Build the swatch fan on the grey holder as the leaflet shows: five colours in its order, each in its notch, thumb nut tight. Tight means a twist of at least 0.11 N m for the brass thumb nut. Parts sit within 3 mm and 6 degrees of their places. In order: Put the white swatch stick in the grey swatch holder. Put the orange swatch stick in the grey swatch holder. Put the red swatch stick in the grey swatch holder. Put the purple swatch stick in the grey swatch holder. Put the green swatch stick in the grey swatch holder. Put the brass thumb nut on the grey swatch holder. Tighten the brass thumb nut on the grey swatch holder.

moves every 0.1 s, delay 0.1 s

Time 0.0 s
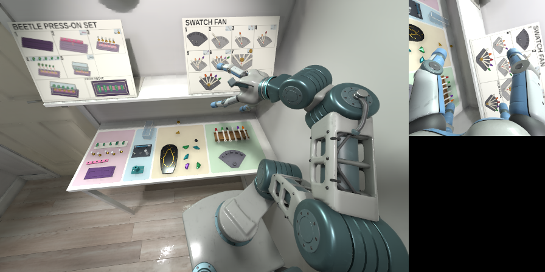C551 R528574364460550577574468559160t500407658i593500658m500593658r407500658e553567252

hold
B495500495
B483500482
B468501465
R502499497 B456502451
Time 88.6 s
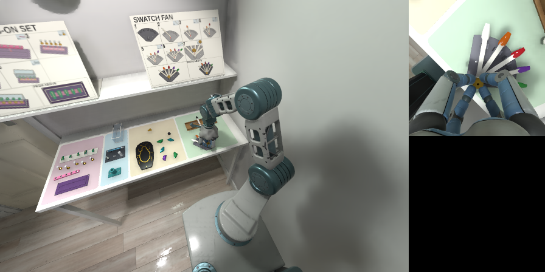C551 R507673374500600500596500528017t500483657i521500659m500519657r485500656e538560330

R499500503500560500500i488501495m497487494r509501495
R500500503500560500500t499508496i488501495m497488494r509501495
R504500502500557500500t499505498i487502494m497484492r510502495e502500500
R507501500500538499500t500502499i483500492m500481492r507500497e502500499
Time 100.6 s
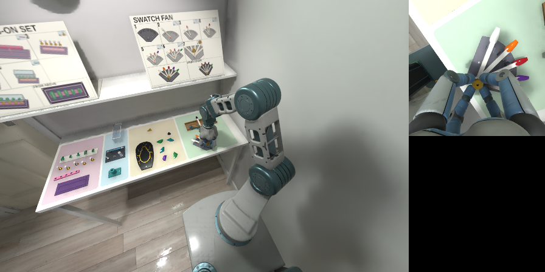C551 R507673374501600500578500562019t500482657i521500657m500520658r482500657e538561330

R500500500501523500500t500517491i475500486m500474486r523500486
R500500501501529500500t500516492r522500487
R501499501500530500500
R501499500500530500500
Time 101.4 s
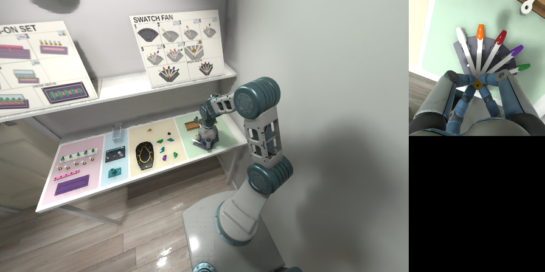C551 R507673374500600500600500502017t500484657i520500657m500519657r483500657e538560330

hold
Rt500508496i488500494m500487494r511500494
Rt500501500i500500499m500501500r501500500
Rt500498500i502500500m500502500r498500500
Rt500496500i504500500m500504500r496500500
Rt500493500i506500500m500506500r493500500
Rt500492500i507500500m500504500r493500500
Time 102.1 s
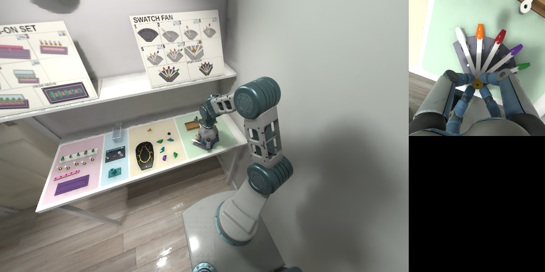C551 R507673374500600500600500502022t500480657i523500657m500522658r481500657e538560330

R500500500t500495500
Rt500499500i499500500
Ri498500500
hold
hold
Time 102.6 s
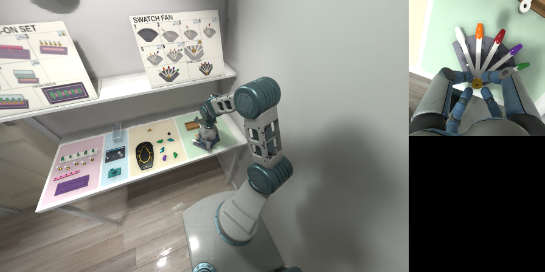C551 R507673374500600500600500502032t500474658i527500657m500526658r474500657e538560330

R500497500t500495500i504500500m500505500r495500500
R500494500t500494500i505500500m500506500r494500500
R500490500t500493500i507500500m500508500r493500500
R500486500501501501500t500495500
R501478499503504504500t500485500i515500500m500515500r485500500
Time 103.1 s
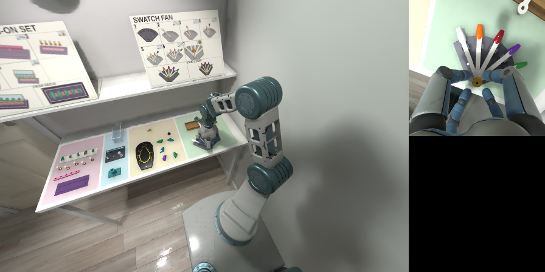C551 R507671374500600500600500502044t500468658i531500657m500531658r469500657e539559329

R502470497506508507500t500475500i525500500m500525500r475500500
R504465495511514512500t500467500i534500500m500534500r466500500
R504465493514518516500t500466500i536500500m500536499r464500500
R506465492515520517500
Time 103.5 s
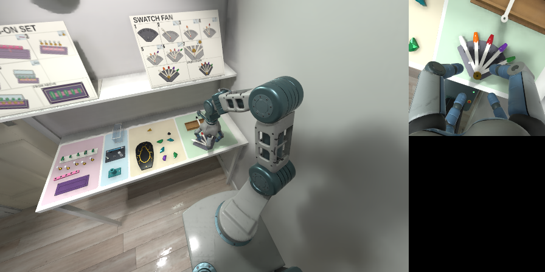C551 R508658373488598513598514487104t500437658i560500658m500561659r440500658e552552313

R506466492514519516500t500488499
R505471492511515513500
R504478494508510508500
R502488497504505504500
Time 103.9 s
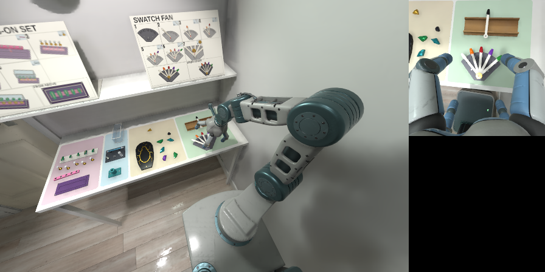C551 R509644371474590536587538469141t500420657i579500658m500580657r421500658e564549296

Rr499500500
hold
hold
hold
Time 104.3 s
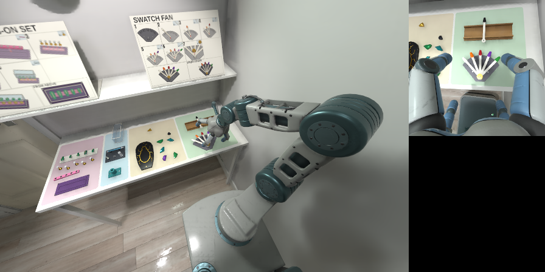C551 R510642370473588539585540467141t500419657i579500658m500580657r420500658e565549294

hold
hold
hold
hold
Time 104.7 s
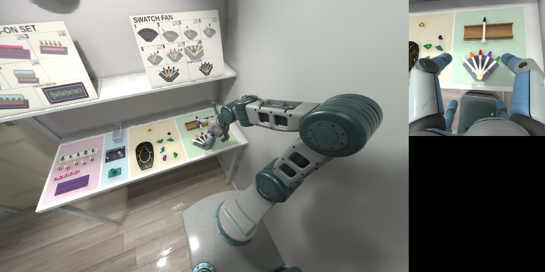C551 R510642370473588538585540467141t500419657i579500658m500580657r420500658e565549294

hold
hold
hold
hold
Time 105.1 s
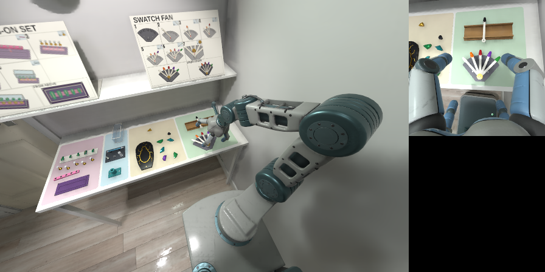C551 R510642370473588538585540467141t500419657i579500658m500580657r420500658e565549294

done
